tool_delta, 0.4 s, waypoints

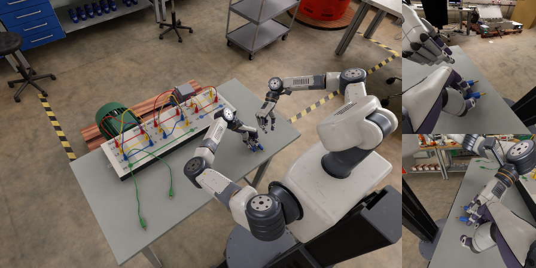R 362 974 742, 29 76 -58, -89 0 -46, 13, tips 15 27 124, 15 66 125, 6 44 74, -10 40 66, -21 39 59. L 281 1020 667, 29 77 -58, -90 0 -44, 0, tips 15 -36 123, 16 -58 124, 7 -44 68, -9 -40 60, -21 -40 54. Base. Camera 1043, 2 81 59, 100 -2 0

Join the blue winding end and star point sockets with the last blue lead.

R500547519502499497501t500500500i500500500m500500500r500500500l500500499 L526554477500500500499t504480493i503519492m500500495r500499496l500499498 B500501500
